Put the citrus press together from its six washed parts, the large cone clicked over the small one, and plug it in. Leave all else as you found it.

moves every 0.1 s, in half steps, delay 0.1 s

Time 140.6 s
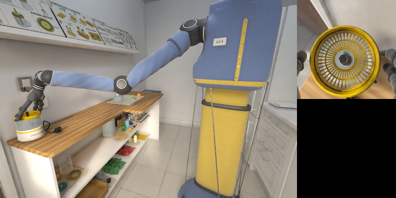C515 R305582456456589488486507599152t500410676i515589678m485587678e461532459

Ri500499500
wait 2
R504492502t500501500
R505486502
R514474504
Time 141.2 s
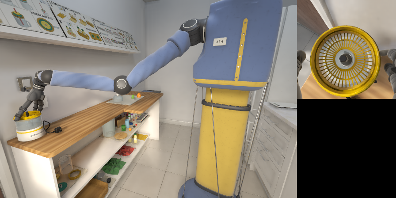C515 R306581456456589488486507599152t500411677i515588678m485588678e461532459

R522460505
R527448508
R529442509
R527448508
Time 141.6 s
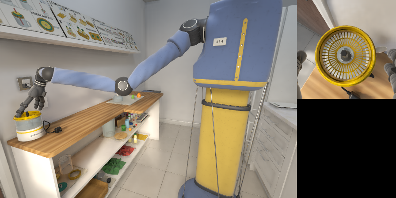C515 R310573457456589488486507599152t500411676i515588678m485588678e464536461

R523460508
R513476506
R505488502
hold
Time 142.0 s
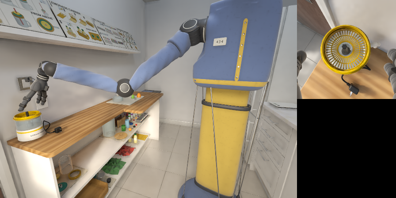C515 R313567458456589488486507599152t500411676i515588678m485588678e464537463

hold
hold
hold
R505494502
R505494504
